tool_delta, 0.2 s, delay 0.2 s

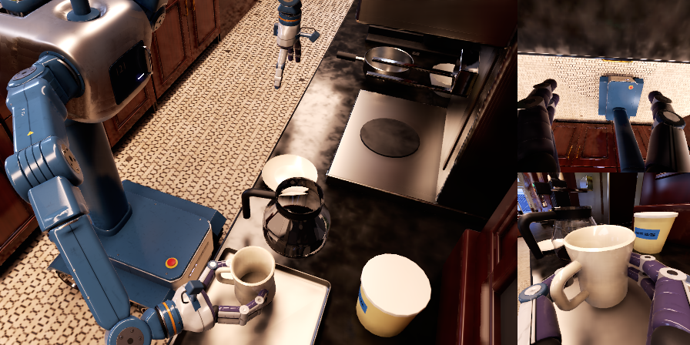R -14 717 398, 85 12 52, 52 -1 -85, 67, tips 0 -44 145, 12 40 147, -12 40 147. L 85 659 1043, 0 100 0, -37 0 -93, 126, tips 0 75 145, 12 -74 147, -12 -74 147. Camera 785, 1 72 69, 100 -1 0

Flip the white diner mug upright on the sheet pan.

R496500502503495501485t500532493i500473495m500474495 L500500500500500500500
